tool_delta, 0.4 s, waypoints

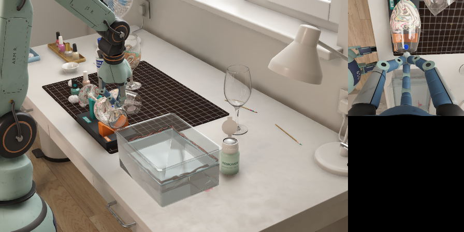R -194 719 1492, -5 97 23, 100 4 3, 5, tips 0 -9 148, 9 6 148, -10 7 148. Base. Camera 878, -1 46 89, 100 3 0

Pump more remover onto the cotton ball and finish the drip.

R507497507500500500495t500508496i492494496m507495496 B500500500
